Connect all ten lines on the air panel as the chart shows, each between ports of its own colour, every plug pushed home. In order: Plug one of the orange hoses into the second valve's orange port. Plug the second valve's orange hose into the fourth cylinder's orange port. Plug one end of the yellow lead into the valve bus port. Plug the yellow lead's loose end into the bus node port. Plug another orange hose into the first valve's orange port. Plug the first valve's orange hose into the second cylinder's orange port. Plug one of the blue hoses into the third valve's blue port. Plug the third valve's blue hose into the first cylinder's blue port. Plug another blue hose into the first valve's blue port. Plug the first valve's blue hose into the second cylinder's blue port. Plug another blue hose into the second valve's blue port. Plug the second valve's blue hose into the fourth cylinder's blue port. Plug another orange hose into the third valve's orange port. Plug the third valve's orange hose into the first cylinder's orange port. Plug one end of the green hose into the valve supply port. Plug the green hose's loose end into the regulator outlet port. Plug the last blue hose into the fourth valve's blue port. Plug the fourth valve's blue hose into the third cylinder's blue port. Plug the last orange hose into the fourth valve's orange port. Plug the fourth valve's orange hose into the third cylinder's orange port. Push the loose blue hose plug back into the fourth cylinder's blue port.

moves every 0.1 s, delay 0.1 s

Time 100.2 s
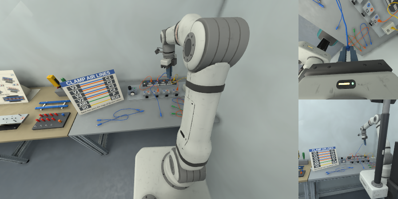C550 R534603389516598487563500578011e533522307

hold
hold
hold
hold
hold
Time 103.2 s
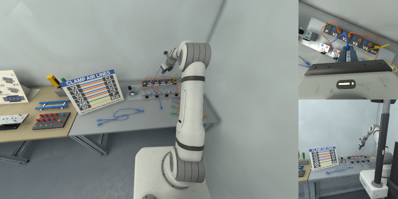C550 R531636449474588540584500554011e541544339

R500535535514507508500
R500533525511506505500
R501529516507503503500
R500524509
R501520506
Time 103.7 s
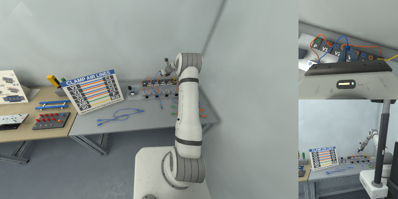C550 R531653464470576557588500547011e543558350

R500512503
R500504501501501500500
hold
R499499499500500500500
hold
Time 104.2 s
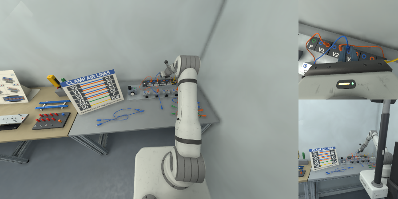C550 R531657465470575559589500546011e543562353

hold
R500511500504500502500
R500521500507500504500
R501522500505500503500
R500514500
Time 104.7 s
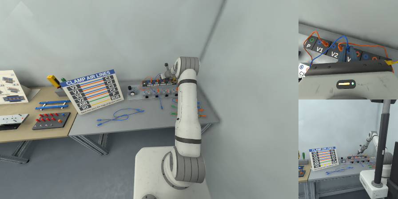C550 R531663465467571563589500546011e544564354

R500508499
R500505500
R500505500
R499506500
R500508500
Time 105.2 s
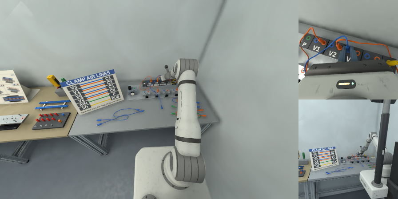C550 R531667465467570563589500546011e544567355

R500511500
R500513500
R499516500
R499517500
hold
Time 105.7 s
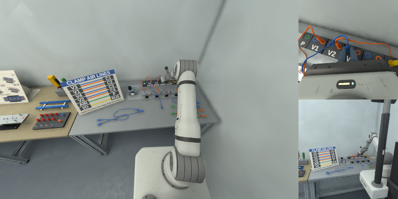C549 R531670466466569564589500547011e545568357

R500506500
R500498500
R500497500
hold
hold
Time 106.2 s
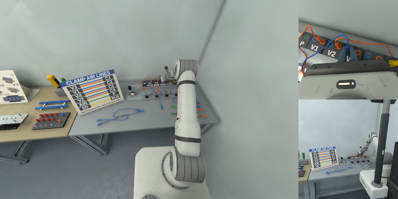C550 R531669465467571563589500546011e544568356

R500498499
R500499499501500500510
hold
R500500500500500500500
hold
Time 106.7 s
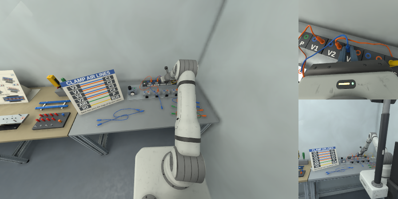C550 R531669465467570563589500546012e544568356

R501498498
R505487489
R510476480499500500500
R511473477495501498500
R510476478491503496508
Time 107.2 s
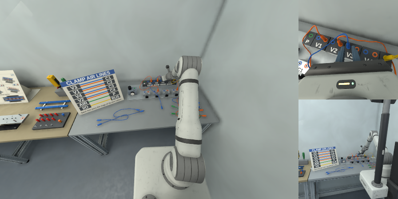C550 R534663460467571562589500546021e545562353

R508479480488504494500
R507479478487504494500
R506480473485504493500
R503481468484504493500
R500484465483505493500
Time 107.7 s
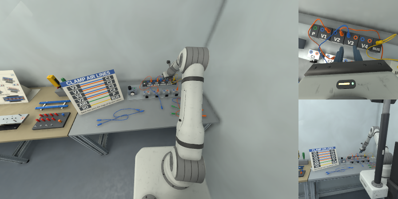C550 R537652447479586546592500540029e543549344

R497488463482505493500
R495493461481505493500
R493497461482505493500
R493502461482505493500
R492508461481505494500
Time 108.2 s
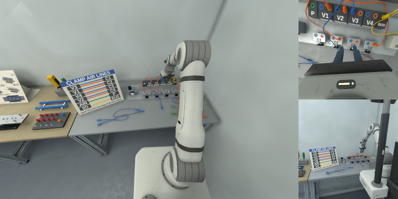C550 R535647427494598519595500532029e538541337

R492514463481505494500
R492519464481505495500
R493523465481505495500
R494525467481505496500
R493527469482505496500
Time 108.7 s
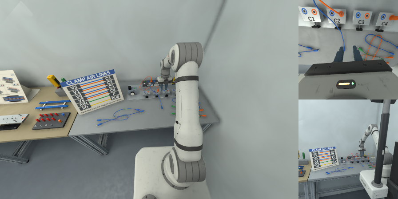C550 R531656408504599485597500523029e534544339

R494529470482505496500
R495531472481505497500
R495532475482505497500
R496532483484504498500
R498529490486503498500
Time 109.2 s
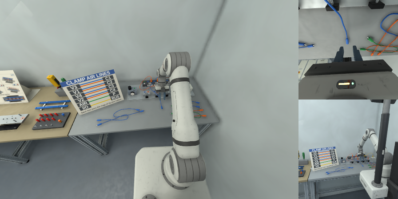C550 R528672393507588454599500514029e530556349

R500518496491502499500
R500507499
hold
hold
R501504493494501499500
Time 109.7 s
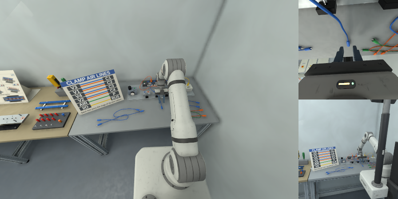C550 R528678392507583444599500512029e530567356

R502508485488501499500
R502511483485501499500
R502512487487500499500
R501512492491500499500
R500511496494500499500
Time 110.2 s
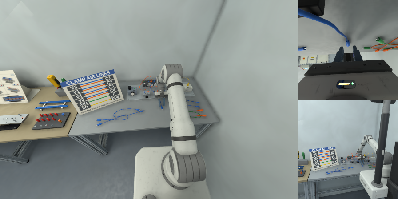C550 R529682386507571430599500511029e530576360

R500510498
R500509500
R500505500
hold
hold
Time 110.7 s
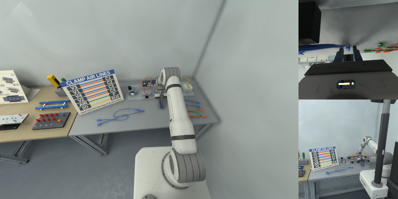C550 R529687385508567426599500511029e530582362

R500500500500500500471
hold
hold
hold
hold
hold
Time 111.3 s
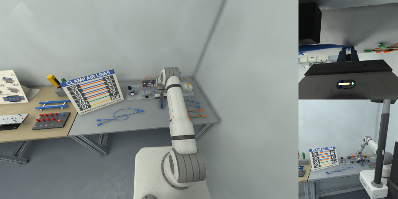C550 R529687385508567426599500511013e530582362

hold
hold
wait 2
R500485502502500500500
R500470506505499501500
R499459508511499501500
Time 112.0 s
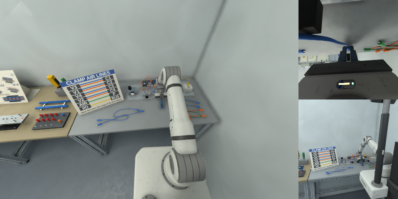C550 R529683386508568428599500511011e530580361

R497456509515498502500
R494454511517498502500
R490456513518498502500
R487457514518498502500
R485458515518497503500
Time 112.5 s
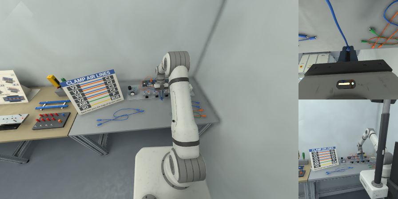C550 R526660392507587450599500514011e529555348

R483459515518497503500
R482461515518498503500
R480462517518498504500
R478464518518498504500
R476469521518498504500
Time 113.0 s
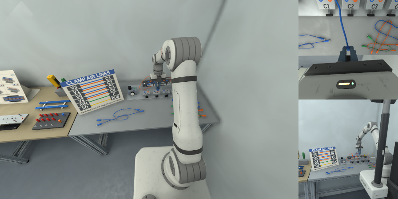C550 R517641400504598478598500519011e527538332

R473475523518497504500
R470486526519497504500
R469497528519498504500
R471510528518498504500
R473521526518498505500
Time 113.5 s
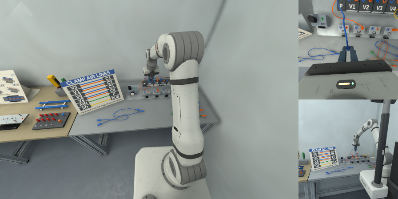C550 R503631412497599512597500523011e524532324

R476528524518498505500
R479531521519497505500
R483536518519497505500
R487539515518498505500
R492541510517498505500
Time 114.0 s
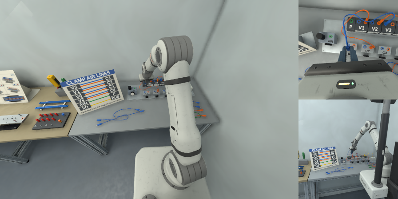C550 R490647425487588546596500528011e519536328

R496540506516498505500
R499536503512498504500
R499531501507499502500
R500526501
R500521501501500500500
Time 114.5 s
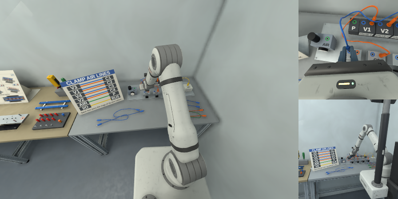C550 R488666428480576562595500530011e516545337

R501512501
hold
hold
hold
R500504499503500501500
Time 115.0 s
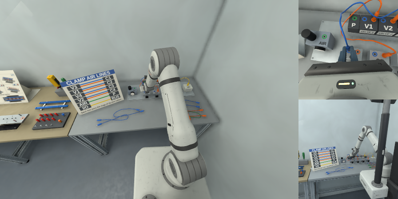C550 R488670428480575563595500530011e515549341

R500507499505500502500
R500506499
R501504500
R501505499
R500507500
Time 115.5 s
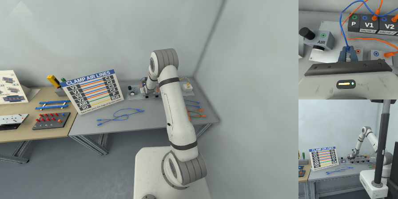C550 R488673428479572566595500530011e515551342

R500508500
R500510500
R499512500
R499513500
R499514500
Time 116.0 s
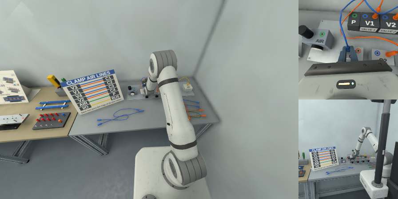C549 R488675429479571567595500530011e514553344

hold
R500504500
R500498500
R500497499
hold
